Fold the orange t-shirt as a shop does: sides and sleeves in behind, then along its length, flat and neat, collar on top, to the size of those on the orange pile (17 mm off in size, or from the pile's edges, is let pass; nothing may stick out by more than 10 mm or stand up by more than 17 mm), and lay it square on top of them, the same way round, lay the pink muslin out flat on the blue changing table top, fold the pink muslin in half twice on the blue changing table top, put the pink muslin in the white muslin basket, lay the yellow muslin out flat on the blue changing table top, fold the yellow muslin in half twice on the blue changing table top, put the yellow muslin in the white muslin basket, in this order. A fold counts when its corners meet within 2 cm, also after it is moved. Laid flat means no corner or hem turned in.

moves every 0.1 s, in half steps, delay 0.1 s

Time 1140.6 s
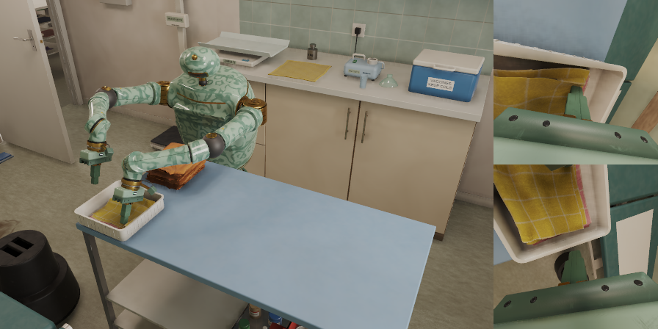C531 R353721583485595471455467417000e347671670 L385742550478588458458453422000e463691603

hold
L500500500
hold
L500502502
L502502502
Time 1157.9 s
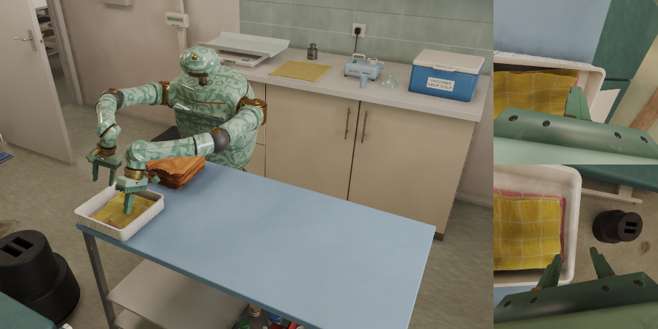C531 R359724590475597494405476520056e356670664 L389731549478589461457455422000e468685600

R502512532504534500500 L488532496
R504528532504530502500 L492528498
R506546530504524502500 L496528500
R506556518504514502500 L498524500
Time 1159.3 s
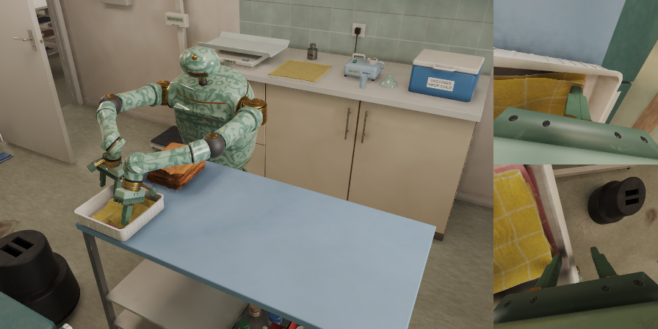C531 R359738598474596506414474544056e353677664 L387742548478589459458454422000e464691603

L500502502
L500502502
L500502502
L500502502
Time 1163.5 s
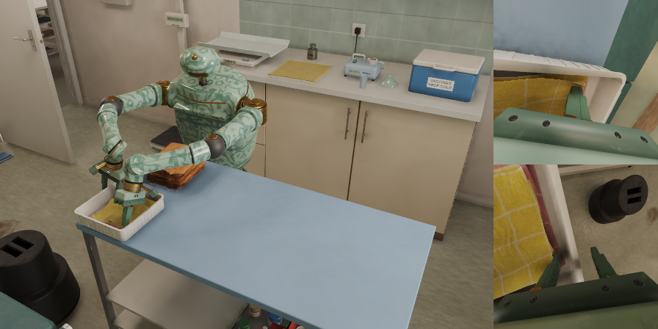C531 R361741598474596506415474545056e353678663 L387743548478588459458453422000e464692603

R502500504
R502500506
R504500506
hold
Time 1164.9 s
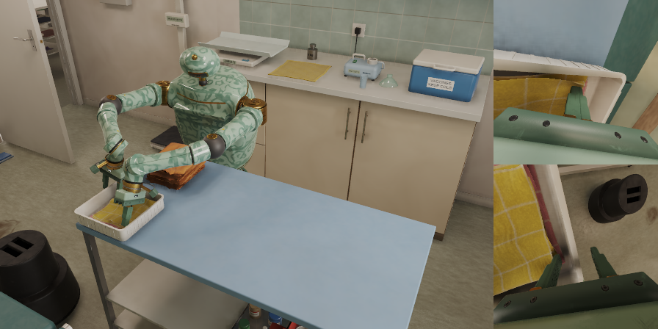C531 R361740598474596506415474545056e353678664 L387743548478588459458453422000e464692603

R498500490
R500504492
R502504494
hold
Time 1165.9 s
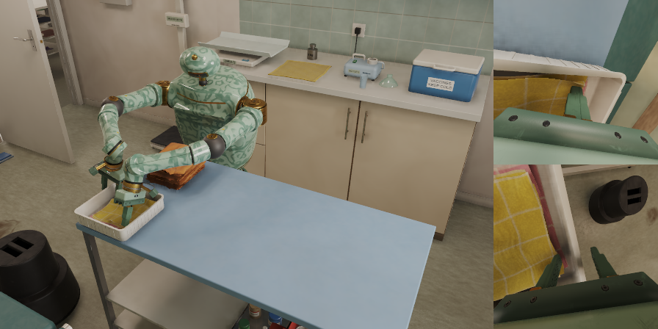C531 R361741597474596506415474545056e355678662 L387743548478588459458453422000e464692603

R500502500
hold
R502502500
hold
hold
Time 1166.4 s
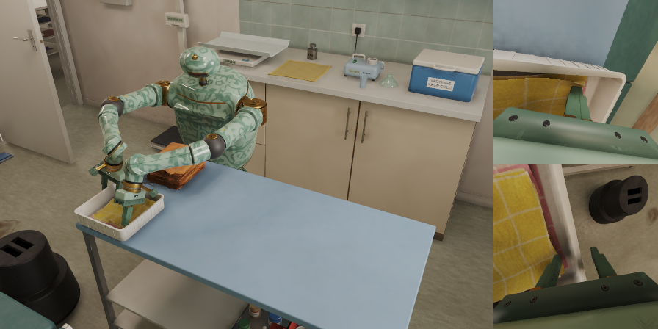C531 R361742596474596506415474545056e355679662 L387743548478588459458453422000e464692603

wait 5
R500500502
hold
R502500504
R502500506
R502500506
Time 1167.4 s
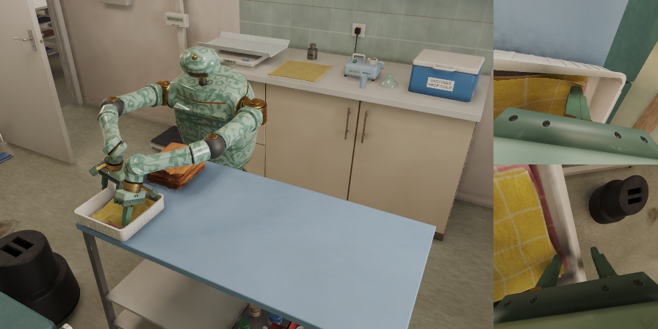C531 R361742597474596506415474545056e355679663 L387743548478588459458453422000e464692603

R504500506
R504500508
R502500508
R502500506
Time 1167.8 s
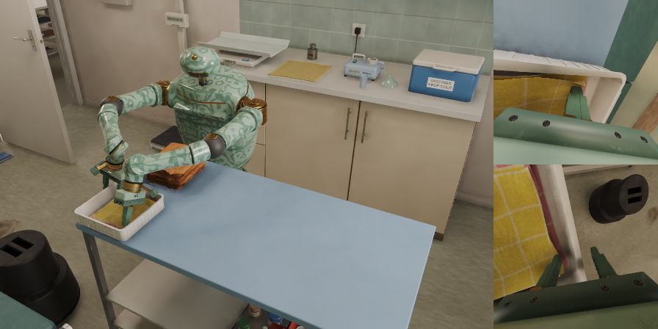C531 R362742598474596506415474545056e353679664 L387743548478588459458453422000e464692603

hold
R502500502
hold
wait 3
R502498504
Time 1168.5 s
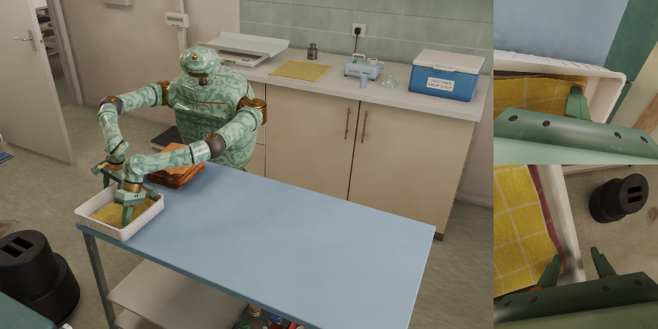C531 R362742599474596506415474545056e353678664 L387743548478588459458453422000e464692603

R504500506
R504500506
R502500506
R502500506
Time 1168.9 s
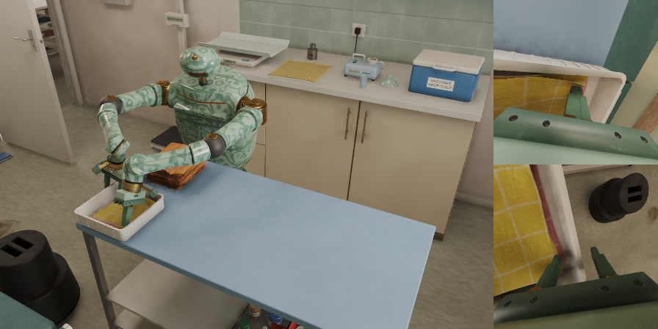C531 R363742600474596506415474545056e353678664 L387743548478588459458453422000e464692603

R504500506
hold
R502500504
hold
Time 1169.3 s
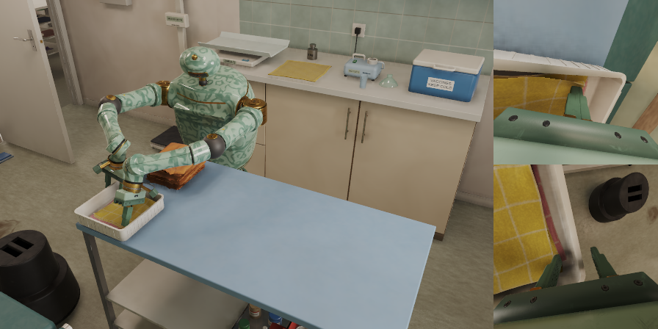C531 R363742600474596506415474545056e352678665 L387743548478588459458453422000e464692603

hold
hold
R500496502
R500492502
R498488502
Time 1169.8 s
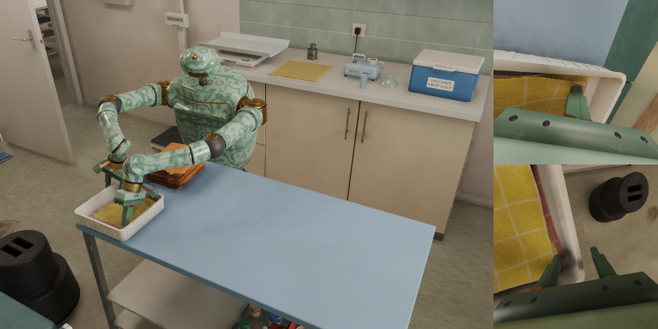C531 R363741601474596506415474545056e352678665 L387743548478588459458453422000e464692603

R498486502
R498482502 L500496500
R496474500 L502488500
R496468498 L504474502
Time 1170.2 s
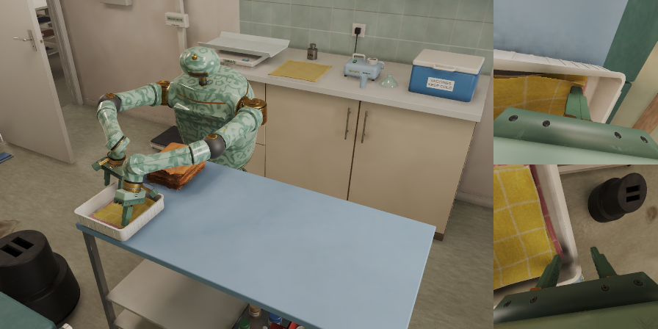C531 R363738601474596506415474545056e352676665 L387743548478589459458454422000e464692603

R496464498 L506462506500500502510
R496460498 L512450512500502500508
R496456496 L522444518502502498516
R498460496 L530444522506504496500
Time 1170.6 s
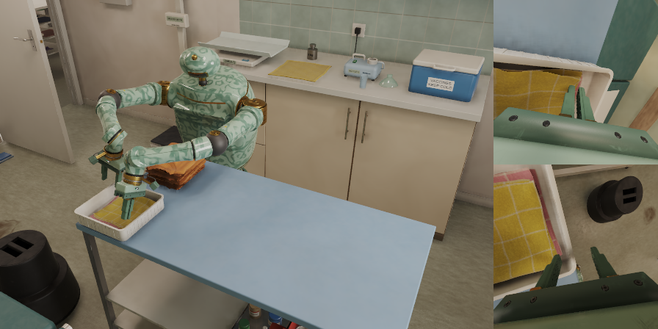C531 R361730600474596506415474545056e352672666 L389734550478589459458454422006e467688601

R498464496 L536448522508504496510
R498476498 L534458520508504496500
R498482498 L530468518508504496500
L518482512506504496500
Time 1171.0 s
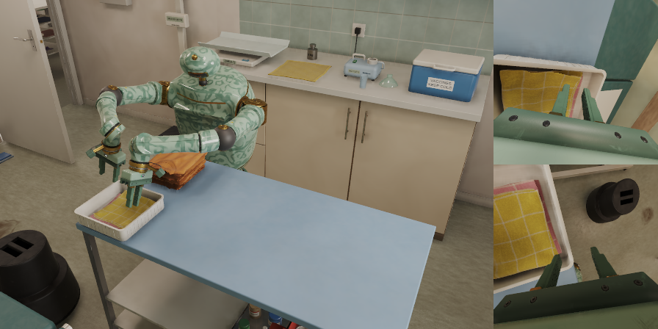C531 R361724599474596506415474545056e354668666 L395724554479591464455459421025e474681598

R502496500 L508494504
hold
hold
R500488506498498496504 L510488510504500498509
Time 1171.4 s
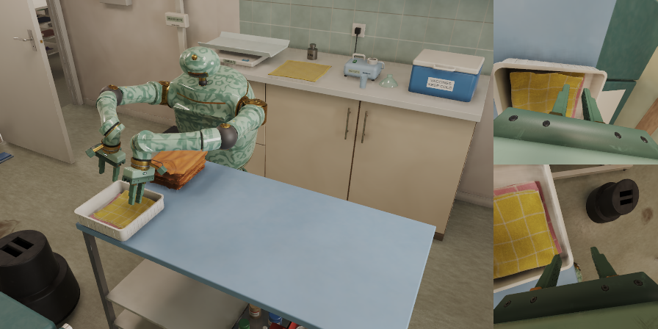C531 R361723599474596506415474545056e355667665 L397723555480592466453461421025e476679598

R500478510498494494511 L518478518506498496521
R500470514500490492500 L526468524508498494500
R502470518500488492508 L530466530510498492515
R502468520500488490500 L534466534512498492500
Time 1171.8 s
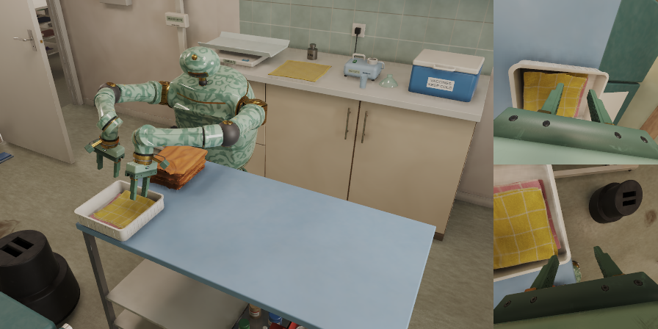C531 R361719601478597504411478541075e352665668 L401718558483594471453466419059e478676597

R502466522498486488505 L536468538514498490509
R504466526498484488500 L540468542514498492500
R506468528496482488504 L540468546512498494509
R508470528496482488500 L540470548512498494500
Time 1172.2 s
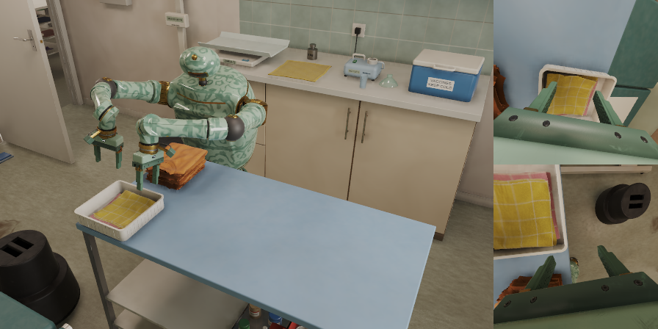C531 R361712606486599501406486531084e347662673 L409712567489597479452476415079e483670597

R508474528496484490504 L538474550512498494507
R506476526496486490500 L534478548512498494500
R506480526496486490500 L532480544510498494505
R508484524498488492500 L528486540508498496500
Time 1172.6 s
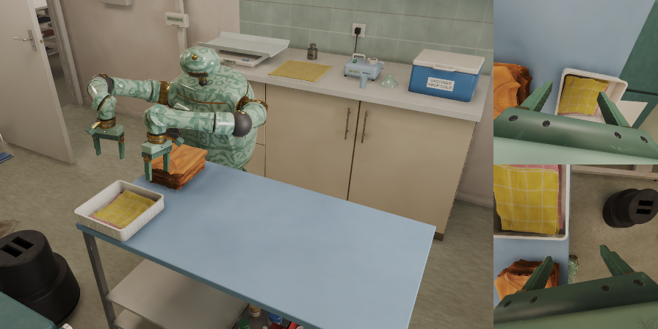C531 R363706612495600496402496518088e340660682 L417706578493599488453486413091e491665597

R506488520498492494500 L522490532506498496500
L512494518504498498500
R500498504500498498503
L500500502502500500500
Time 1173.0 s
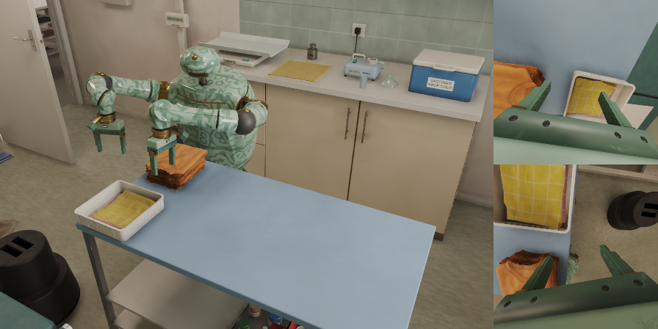C531 R364705614498600494401498515088e338660684 L420705582495599490454489412091e493664597

hold
R502498502
hold
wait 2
R500494502 L502494502
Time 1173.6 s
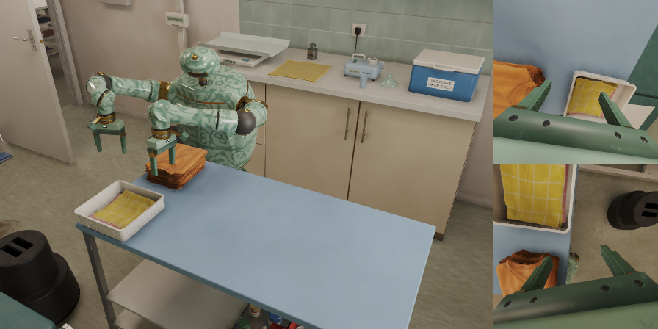C531 R364705614498600495401499514091e338660684 L420705582495599491454490412091e493665597

R502482502e506484502 L502482502e500484506
R502466504e512466506 L502466504498500500500e502466514
R502452504498500502500e516452510 L502450504e500450520
R502444504e518448508 L502444504e498446520
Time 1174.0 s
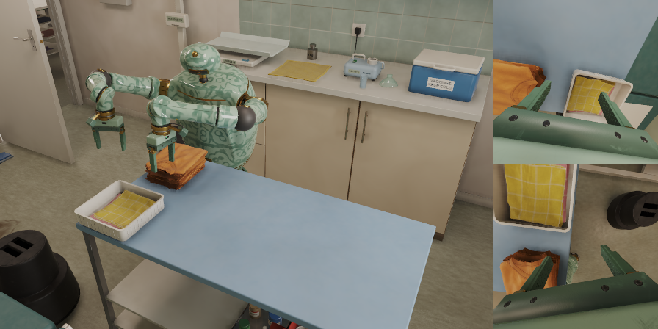C531 R364700615498600495401499514091e340656685 L420700582495599490454489412091e493661598

R502446502e520448508 L500446502e498448520
R500458500e516456506 L500458500e500458516
R500460502e514460506 L502460502e500460516
R500458500e516456506 L500458502e500456516
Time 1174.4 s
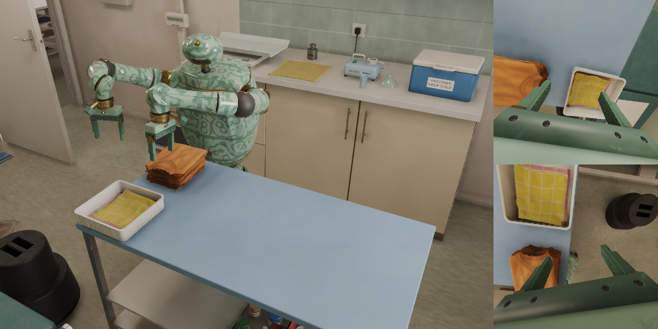C531 R364689615497600494401498514091e344646687 L420690582495599490454489412091e492650602

R502456502e518454506 L500456502e498452516
R500458500e516456504 L500458500e498456516
R500458500e516456504 L500456498e498456516
R500458500e518454504 L500458500e496454516
